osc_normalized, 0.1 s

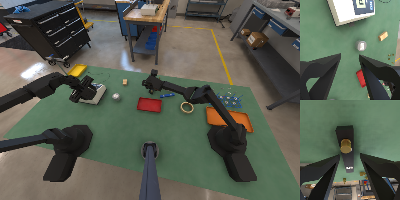R 483 -23 865, 44 -11 -89, 27 96 2, 41. L 286 340 1029, 30 -17 -94, 80 -49 35, 36. Head 0 55. Camera -88 0 1508, 57 0 -82, 0 -100 0

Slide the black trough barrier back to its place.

[-0.013, -0.009, 0.029, -0.012, 0.015, 0.008, -0.28, 0.000, 0.000, 0.000, 0.000, 0.000, 0.000, -0.09, 0.000, 0.000]
